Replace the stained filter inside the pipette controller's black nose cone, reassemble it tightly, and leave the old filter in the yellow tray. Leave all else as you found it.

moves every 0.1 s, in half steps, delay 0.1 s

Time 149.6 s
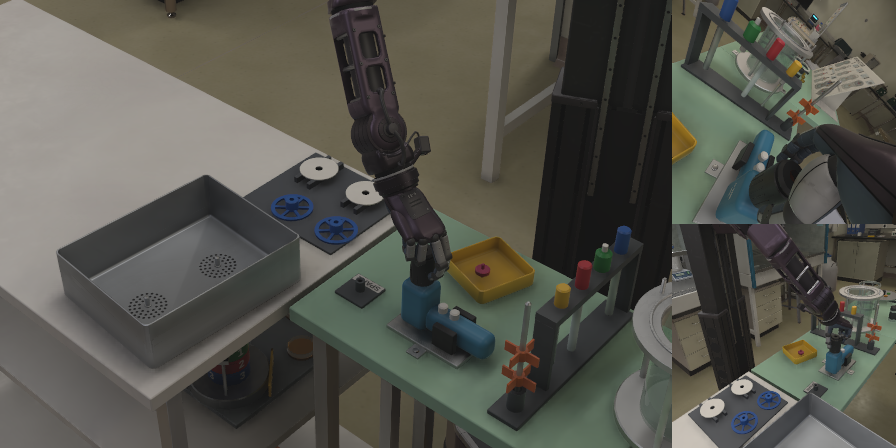C537 R533752566499600499567500426044t513511604i520568605m505567605r492534555l482533550e511656623

R501498502502382499500
R504498501502380499500
R504498501502386501500t500505500i500495500m500495500
R504498501502402501500
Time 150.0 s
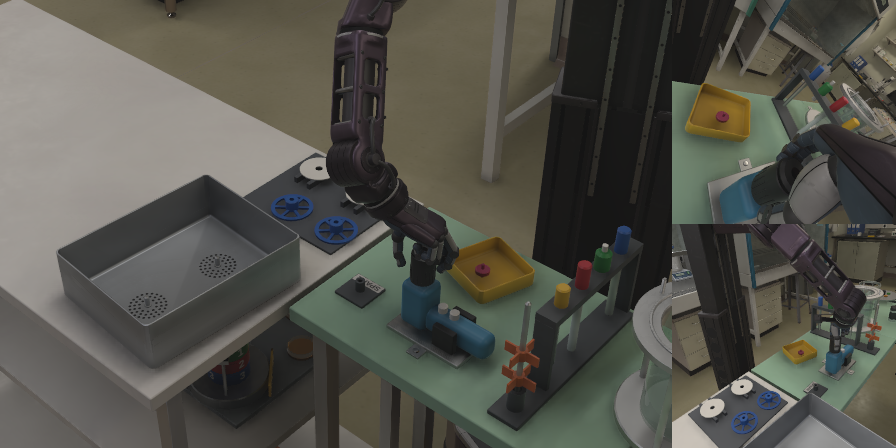C537 R532752566500600500600500499044t513511604i520568605m505567605r492534555l482533550e519662611

R506498502502428501500t500505500i500495500m500495500
R506498502502462501500t500504500i500495500m500498500
R503498503500486500500t500504500i500495500m500501500
R501498502t500504500i500495500
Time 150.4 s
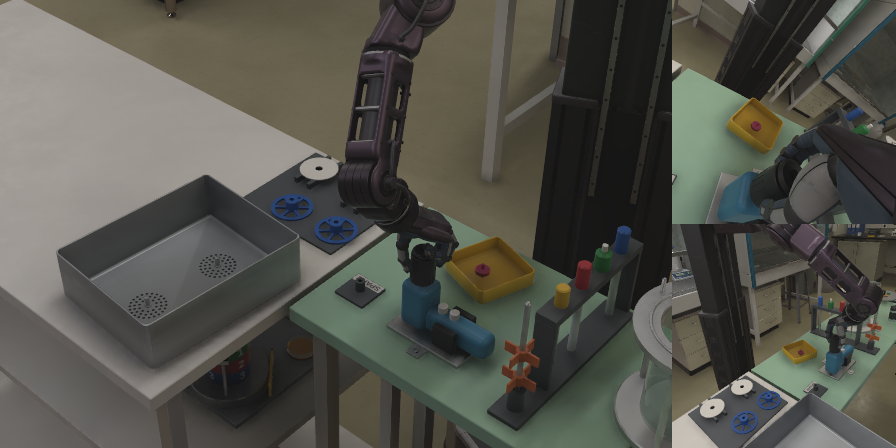C537 R533752566500600500592500540033t513516604i520562605m505562605r492534555l482533550e530667601

Rt500503500i499498500m500498500
R502498499500504500500t501510498i499495499m500494499r500500498l500500499
R502498499500522500500t502517496i499491498m500490498l500500498
R502500501500548500500t502521494i499489497m500490497r500500497l501500498
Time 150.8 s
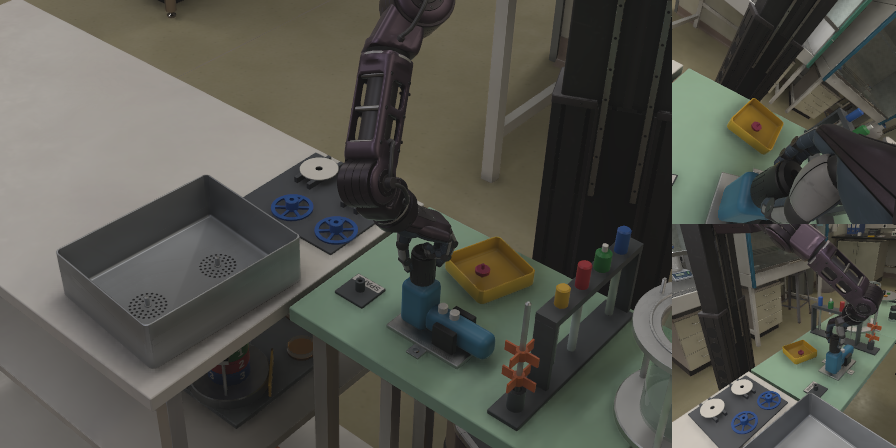C537 R533752566500600500592500539031t512518604i520561606m505562605r492534554l482533549e530667601

R502500501500580500500t502515497i499491498m500493498l501500498
R502500501500604500500r500500498l501500498
R502498501499616502500t502517496i498490498m500492498r500500498l500500498
R502498501498620501500t502519494i498489497m500491497r500500498l500500498
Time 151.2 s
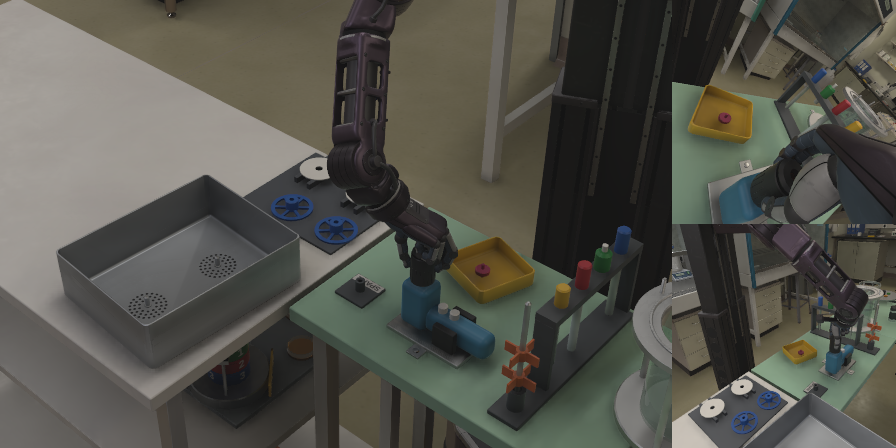C537 R533752566500600500598500483029t513519604i521560605m505561605r492534552l483533547e520663611

R502500501498620499500t502521493i498488496m500489496r499500498l500500498
R502498499498622499500i498488497r499500498
R502498499498622499500r500500498l500501499
R503498497498620499500m499490497r500501498l500501499e493480504
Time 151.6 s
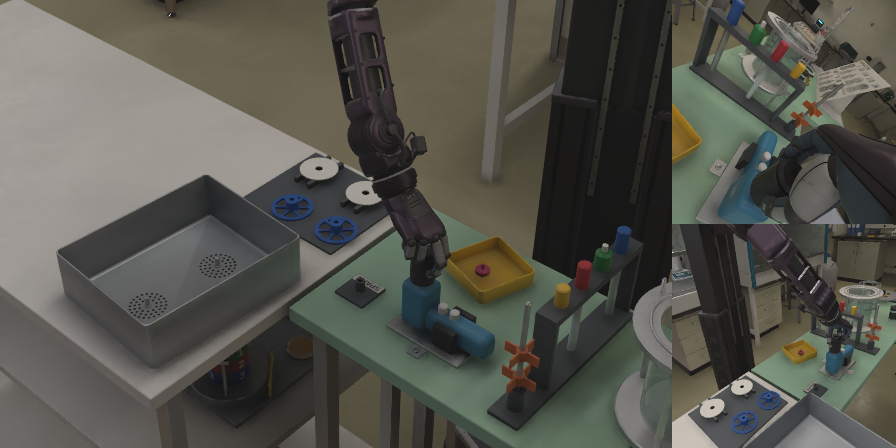C537 R533752566500600500554500416029t513519604i520560605m505561605r492534549l482533545e511657623

R501498498498620499500e499512510
R500498500499620502500
R500498500501620502500
R500498500501622502500
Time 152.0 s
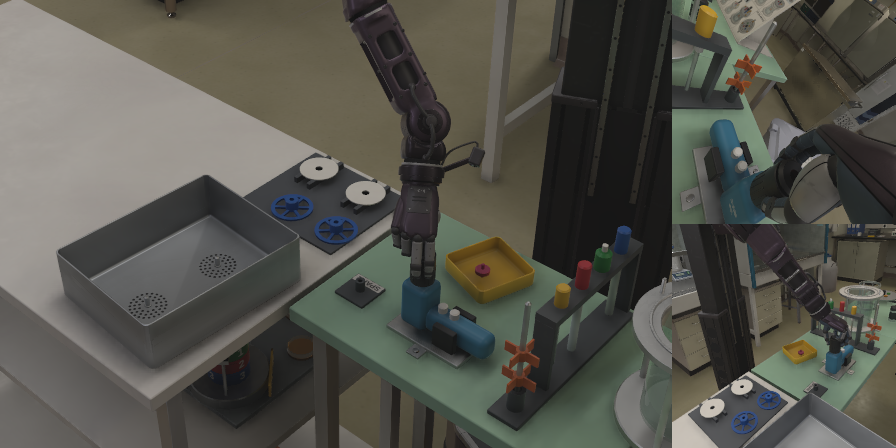C537 R533752566500600500475500403029t513518604i520559605m504560605r492535548l482534544e510657624

R500498500499622502500e535540460
R499498502499620502500e543534448
R499498502499610502500e543526446
R501498502499596502500e543510440
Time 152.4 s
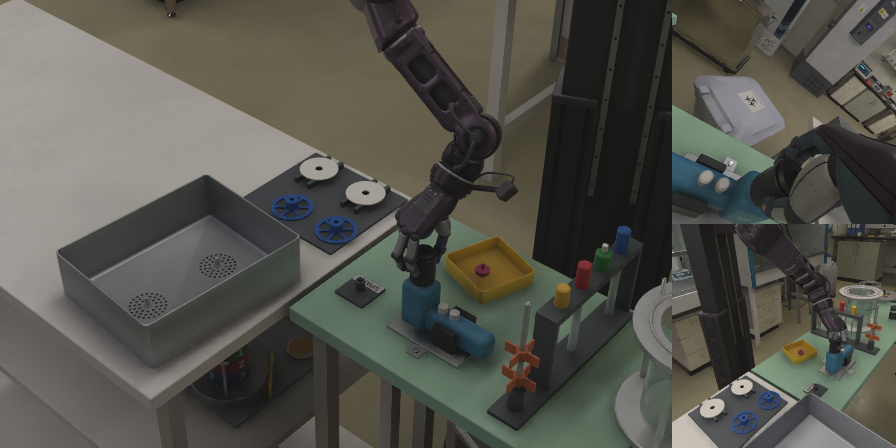C537 R533752565500600500412500453029t513518604i520559605m504560605r492535548l482534544e517665617

R501498502500582500500t501519495i499490498m501493498r500501499l500501499e539486433
R499498502500572500500t501515497i499492498m501495499e539476433
R499498502502564501500e536476444
R501498502502562501500r500501499l500501500e535484454
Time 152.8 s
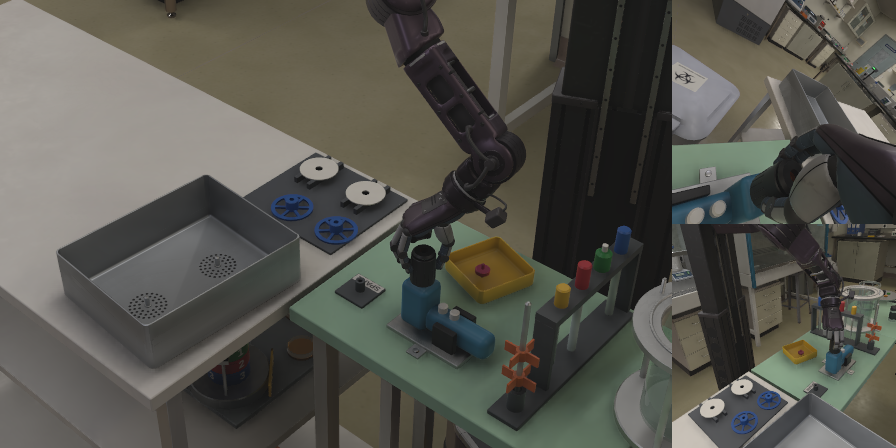C537 R533753566500600500401500512030t513518604i521559605m505561605r492536547l482535543e527663603

R501498502500564500500i498493498m500494498e529490465
R501498502500564500500e528494471
R501498502500564500500e527498475
R501498502500560500500e526498477
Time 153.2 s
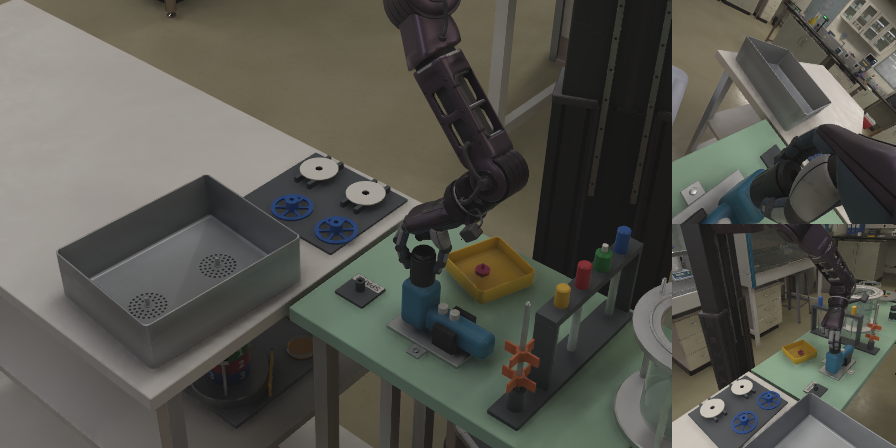C537 R533753566500600500412500548030t513517604i520559605m505560605r492536547l482535543e531662598

R504498501500540500500t501517495
Rt501516496
hold
R501498502500500500500
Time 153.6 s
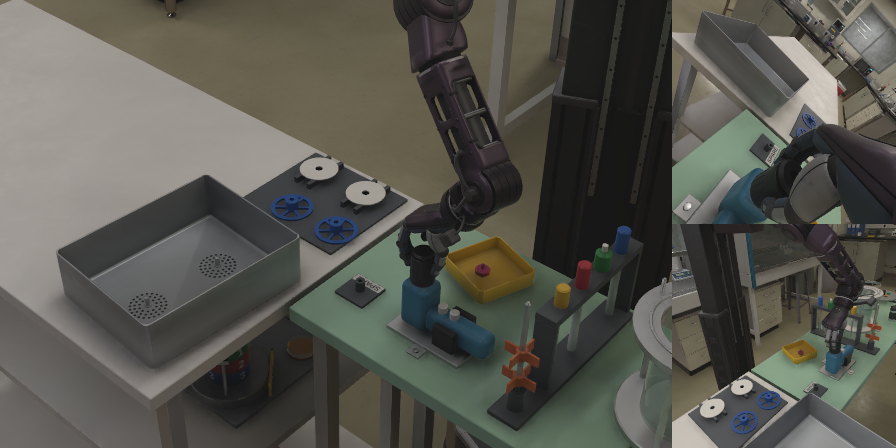C537 R533753565500600500426500567030t512518604i520560605m505561605r492536547l482535543e535662595

hold
Rt501508498i499496499m500497499
Rt500501500i500499500m500499500
Rt500498500i500502500m500502500e504492493
R503498503500498500500t500497500i500504500m500504500
R504498501500484500500t500495500i500507500m500507500r500500501l500500501
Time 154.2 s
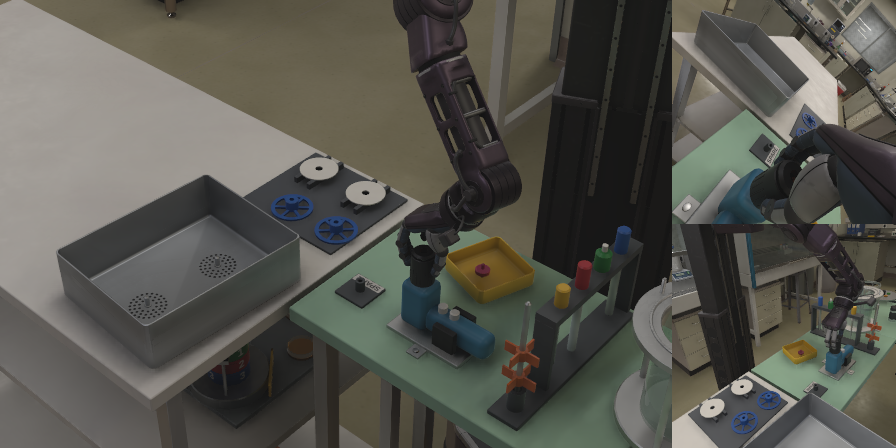C537 R533753566500600500426500567032t512516604i520560605m505561605r492536547l482535543e535662594

R504500501500456500500t500495500i500506500m500505500r500499503l500498502e495482494
R500498500499424502500t500497500r500497504l501498505
R502498501499398502500r500498505l500499503e471476514
R503498503502386501500r500499503l500500502e450494541
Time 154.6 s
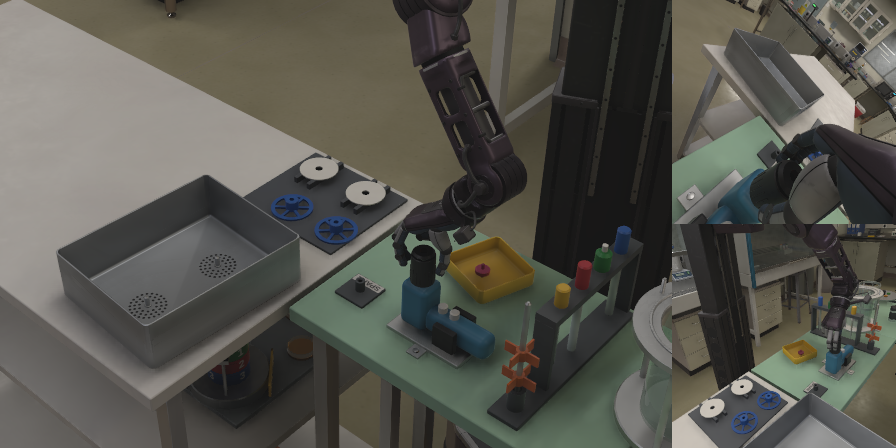C537 R532753566500600500410500545043t512511604i520567605m505567605r492535549l482534545e534658593

R505500504502380499500l500500501e437510564
R504500501500380500500r500500502l500500501e431518583
R504498501498380499500l500500501e431518598
R502498501498380499500l500500501e434516607
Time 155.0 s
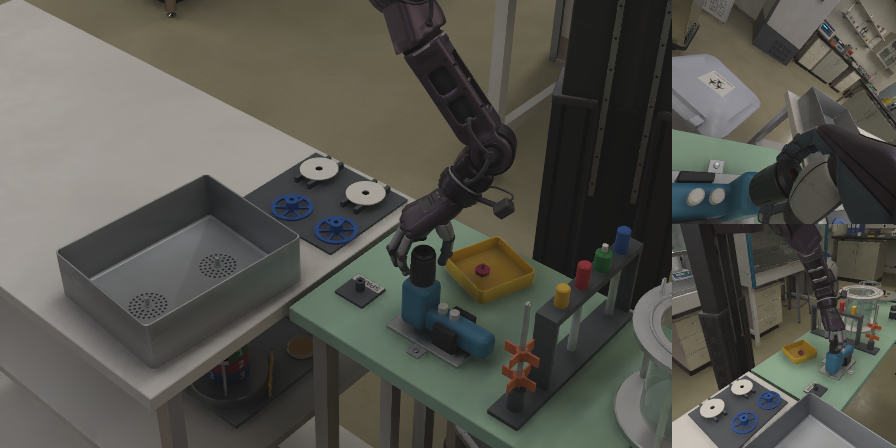C537 R533753566500600501406500467044t512511604i520567605m505568605r492534553l482534547e523658604

R500498500498380499500r500500502l501499502e443502598
R500498500498380501500l501499502e460480563
R500498500498378499500
R500498500500378500500
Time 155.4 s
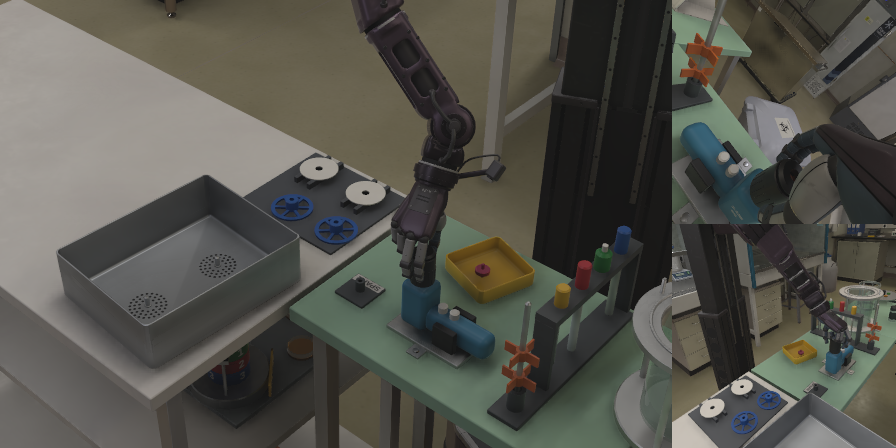C537 R533753566500600500460500408044t512511604i520567605m505568605r492534555l482533549e512659621

R500500500500378500500
R498500499500380500500
R498500501502382501500
R499498502502380501500
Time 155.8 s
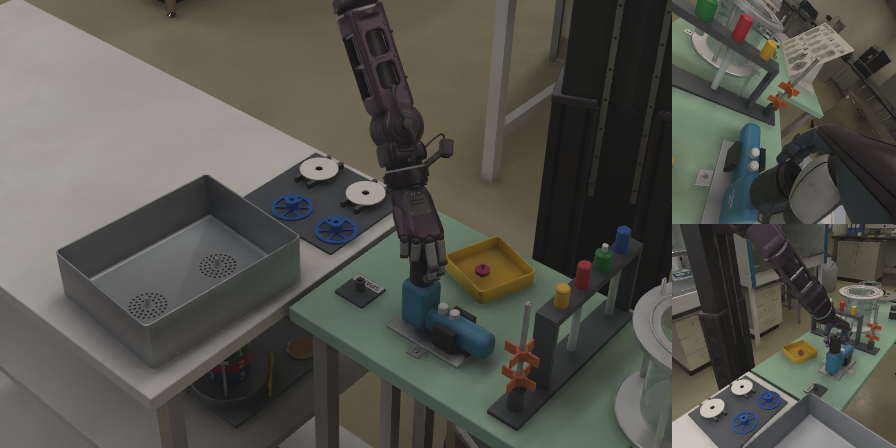C537 R533753565499600499541500409044t512511604i520567605m505568605r492534555l482533550e510655623

R501498502502380499500
R501498502502380499500
R502498501502380499500
R504498499502388499500t500505500i500495500m500495500
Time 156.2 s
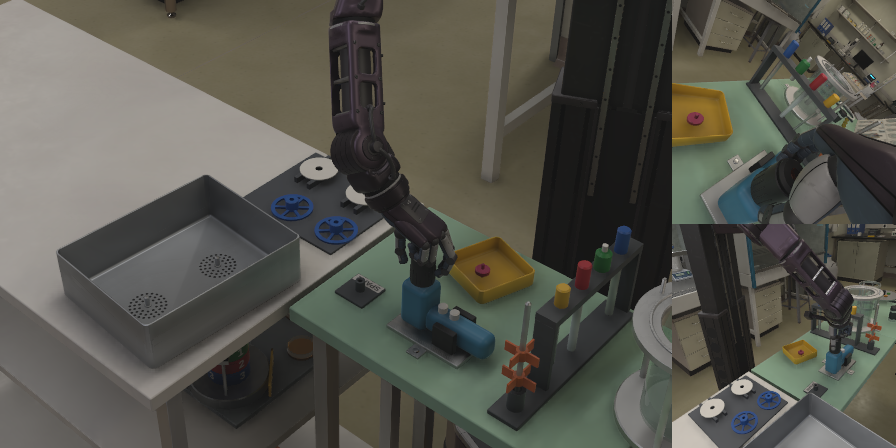C537 R532753566499600500595501469044t512511604i520567605m505568605r492534555l482533550e516661615

R504498499500400500500
R504498501500426500500t500505500i500495500m500495500
R504498501502460501500t500504500i500495500m500495500
Rt500504500i500495500m500501500
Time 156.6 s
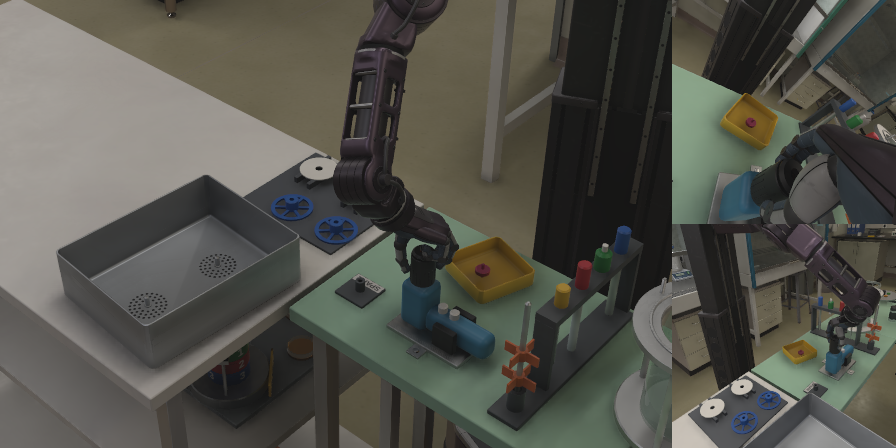C537 R533753566500600499594500535035t512515604i520563605m505563605r492534555l482533550e529667602

Ri500495500m500501500
Rt501506499i499497499m500496499
R502498501500504500500t501512497i499494498m500492498r500500497l500500498
R504498501500522500500t501510498i499495499m500494499
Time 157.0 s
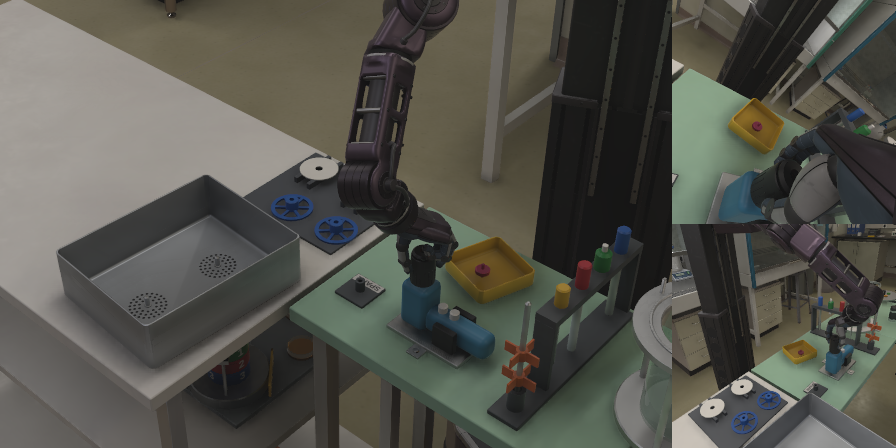C537 R533753566500600500592500540031t512518604i520561605m505562605r492534555l482533550e531668601

R504498501498544499500t501511498i499494499m500494499l501500498
R502498501498558501500t502514497i499493499m500493498r500500498l501500498
R502498501500562500500t502515497r500500498
R502498501500564500500t502516496i499492498m500492497r500500498l500500498
